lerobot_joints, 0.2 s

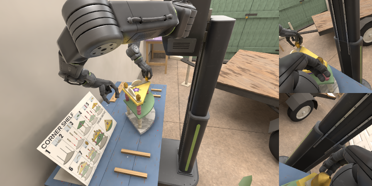R joints 79 38 -122 121 102 -57 -92, 240 -110 286, 0 0 -100, -95 30 0, 27, tips 13 19 104, 20 59 106, 5 59 106, -8 36 47, -18 35 43. L joints 103 61 -134 103 133 -75 -86, 327 284 373, -39 17 -91, 41 91 0, 40, tips 13 -13 104, 20 -65 106, 6 -66 105, -8 -34 56, -18 -33 50. Torso joints 934. Base. Camera 87 742 729, 20 -81 -55, -98 -21 -4
{"right_j1.pos": 78.7, "right_j2.pos": 38.3, "right_j3.pos": -121.7, "right_j4.pos": 120.9, "right_j5.pos": 101.7, "right_j6.pos": -57.0, "right_j7.pos": -91.6, "right_grip.pos": 34, "right_thumb_x.pos": 13.0, "right_thumb_y.pos": 19.0, "right_thumb_z.pos": 104.1, "right_index_x.pos": 19.8, "right_index_y.pos": 58.8, "right_index_z.pos": 105.8, "right_middle_x.pos": 4.7, "right_middle_y.pos": 58.5, "right_middle_z.pos": 106.2, "right_ring_x.pos": -8.5, "right_ring_y.pos": 36.3, "right_ring_z.pos": 46.7, "right_little_x.pos": -18.3, "right_little_y.pos": 34.9, "right_little_z.pos": 43.1, "left_j1.pos": 102.7, "left_j2.pos": 61.0, "left_j3.pos": -134.5, "left_j4.pos": 102.6, "left_j5.pos": 133.1, "left_j6.pos": -74.6, "left_j7.pos": -85.5, "left_grip.pos": 49, "left_thumb_x.pos": 12.6, "left_thumb_y.pos": -13.3, "left_thumb_z.pos": 104.3, "left_index_x.pos": 20.0, "left_index_y.pos": -65.3, "left_index_z.pos": 105.6, "left_middle_x.pos": 5.5, "left_middle_y.pos": -65.6, "left_middle_z.pos": 105.1, "left_ring_x.pos": -8.4, "left_ring_y.pos": -33.9, "left_ring_z.pos": 55.7, "left_little_x.pos": -17.9, "left_little_y.pos": -33.0, "left_little_z.pos": 50.2, "t1.pos": 933.7, "forward.pos": 0.0, "left.pos": 0.0, "turn_left.pos": 0.0}

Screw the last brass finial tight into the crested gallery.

{"right_j1.pos": 80.6, "right_j2.pos": 26.5, "right_j3.pos": -123.1, "right_j4.pos": 118.0, "right_j5.pos": 101.6, "right_j6.pos": -70.4, "right_j7.pos": -109.7, "right_grip.pos": 40, "right_thumb_x.pos": 13.1, "right_thumb_y.pos": 17.0, "right_thumb_z.pos": 104.1, "right_index_x.pos": 19.7, "right_index_y.pos": 61.9, "right_index_z.pos": 105.8, "right_middle_x.pos": 4.7, "right_middle_y.pos": 60.7, "right_middle_z.pos": 105.3, "right_ring_x.pos": -8.6, "right_ring_y.pos": 36.1, "right_ring_z.pos": 46.6, "right_little_x.pos": -18.0, "right_little_y.pos": 34.9, "right_little_z.pos": 43.3, "left_j1.pos": 102.8, "left_j2.pos": 61.1, "left_j3.pos": -134.5, "left_j4.pos": 102.7, "left_j5.pos": 133.1, "left_j6.pos": -74.7, "left_j7.pos": -85.5, "left_grip.pos": 49, "left_thumb_x.pos": 12.7, "left_thumb_y.pos": -13.0, "left_thumb_z.pos": 104.3, "left_index_x.pos": 20.0, "left_index_y.pos": -65.4, "left_index_z.pos": 105.6, "left_middle_x.pos": 5.5, "left_middle_y.pos": -65.7, "left_middle_z.pos": 105.1, "left_ring_x.pos": -8.5, "left_ring_y.pos": -34.0, "left_ring_z.pos": 55.0, "left_little_x.pos": -17.7, "left_little_y.pos": -33.1, "left_little_z.pos": 50.3, "t1.pos": 933.5, "forward.pos": 0.1, "left.pos": 0.1, "turn_left.pos": 0.0}
